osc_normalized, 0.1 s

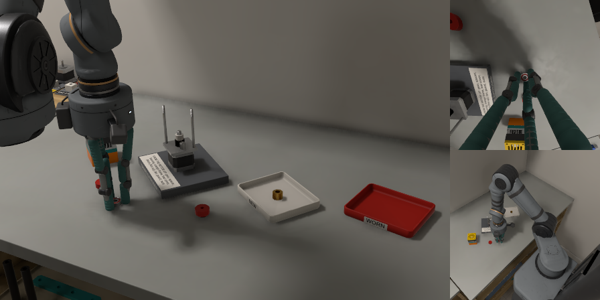R 440 -9 13, 0 0 -100, -99 -11 0, 20. Base. Camera -217 -584 535, 78 42 -46, 46 -89 -3

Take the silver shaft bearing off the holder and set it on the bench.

[-0.003, -0.001, 0.000, 0.000, 0.000, 0.000, 0.84, 0.000, 0.000, 0.000]
